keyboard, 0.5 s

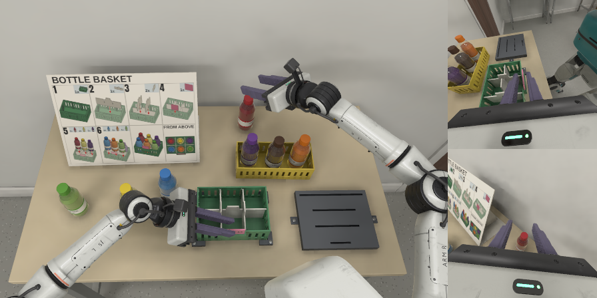R 107 760 679, -53 55 64, 77 0 63, 56. L 36 881 299, 81 59 2, 3 0 -100, 22. Base. Camera 1812, 2 85 52, 100 -3 0

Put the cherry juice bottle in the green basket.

R> d7 f62 w20 i1 q2 j1 L> a89 r62 s9 e3 l3
